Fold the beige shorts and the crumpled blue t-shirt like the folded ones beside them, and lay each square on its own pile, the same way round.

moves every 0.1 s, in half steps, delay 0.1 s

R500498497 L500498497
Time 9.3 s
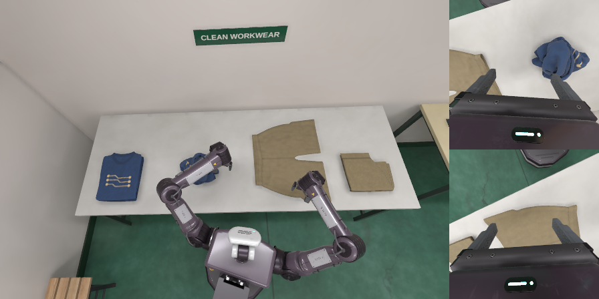C564 R591819338500600500405500531110e604746263 L477814376500600500405500531110e426744320

B501497501
B503491504
R501500498 B507482509
B511472514
B514463518
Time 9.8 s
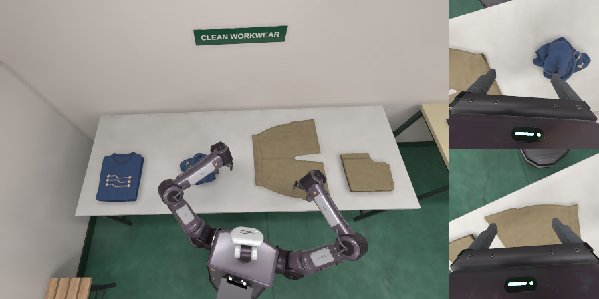C564 R594819340501600500404501529110e608746264 L480814376500600500404500529110e429744319

B516456521
B518451523
B521446526
L497500497 B523443528
B524440530
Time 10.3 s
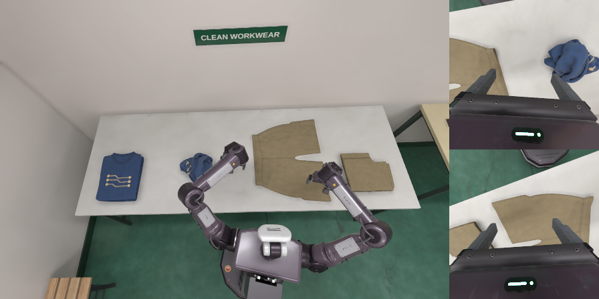C564 R615819350500600500402500520110e633746275 L498814376500600500402500521110e450744315

B524438530
B524438530
B523440529
B522443528
B520447526
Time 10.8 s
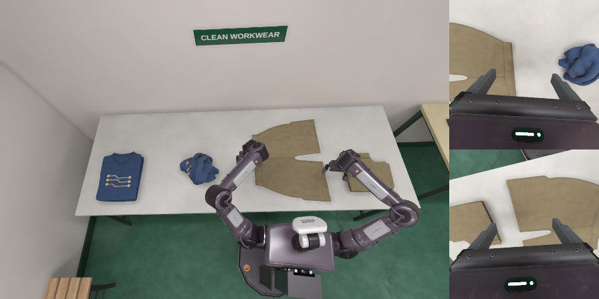C564 R640819366500600500400500509110e666746294 L520814378500600500400500509110e479744312

B518453524
B516459521
B513466516
B510474512
B506483508
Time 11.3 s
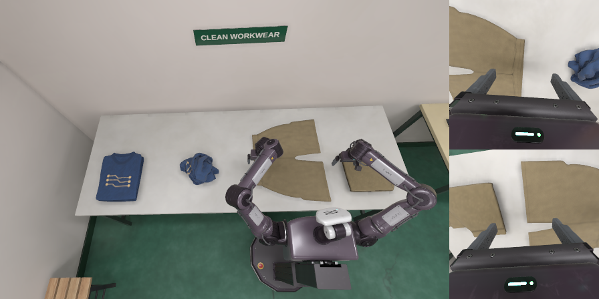C564 R655819379500600500400500501110e688746310 L535814381500600500400500501110e501744312

B503492504
hold
hold
hold
hold
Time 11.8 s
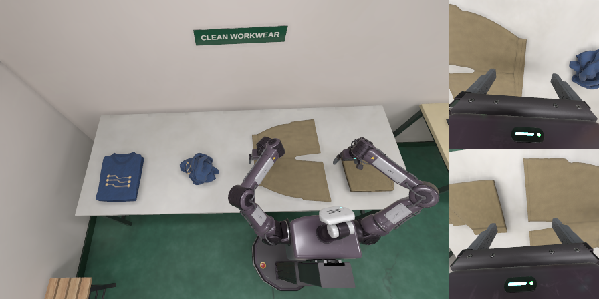C564 R656819380500600500400500500110e692746313 L535814381500600500400500500110e504744312

hold
hold
hold
hold
R497504495500496500500 L500504497500504500500
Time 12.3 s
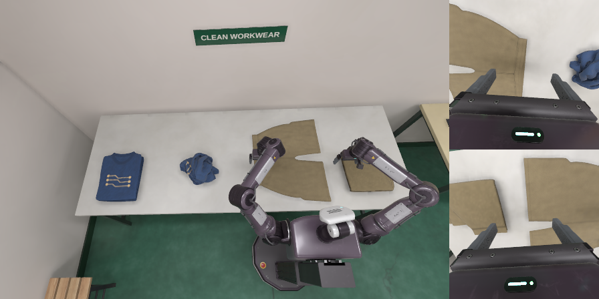C564 R656819380500600500400500500110e692746313 L536814382500600500400500500110e505744312

R497510492500492500496 L503512497500508500496
R498516487500486500500 L504518495500514500500
R497522485500482500491 L505524494500518500491
R494528482500478500500 L505530491500522500500
R493534478500474500495 L507536492500524500495
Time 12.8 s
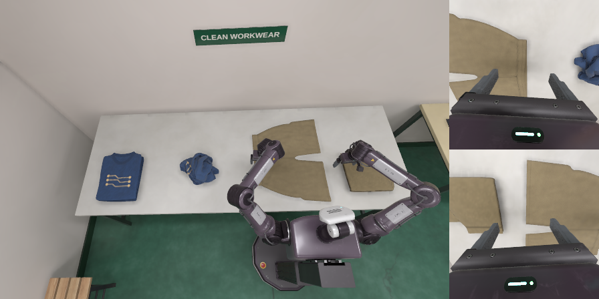C564 R656824378500600500401500488101e694747313 L537819381500600499401500512101e503745313

R492538475500472500500 L507540492501528498500
R492540475502470501495 L507544492501532498495
R491542474502468501500 L508546491500532500500
R491542474500466500495 L508546491500532500495e487522521
R492542475500466500500 L508546494500532500500e486524522
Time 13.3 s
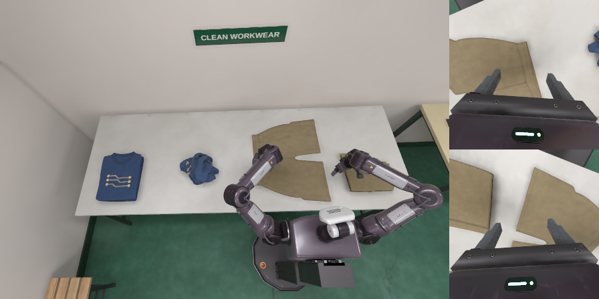C564 R653835371500600500409500460086e699751312 L539832379500600500408500540086e499749315

R492542475500468500495 L507546492500532500495e489524522
R491542474500468500500 L508546491500532500500e492522519
R492542472500468500494 L508546491501532498494e492522519
R492542472500468500500 L507544492501532498500e493522520
R491542474500468500495e510520516 L509544492502534501495e493526523
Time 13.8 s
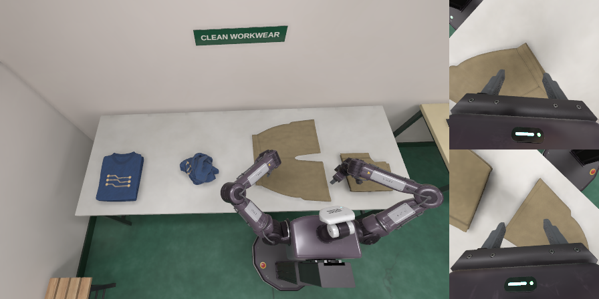C564 R651847365500600500426500433075e701754313 L541845378500600500425501567075e496756320

R491542474500466500500e508522518 L509546492502532501500e492532525
R492542475500466500495 L507546492500532500495e492532525
R492542475500468500500 L507546492500532500500e495526522
R491542474502468501495e504518520 L508546491500532500495e497526521
R491542474502468501500e503520521 L508544491500532500500e496532523
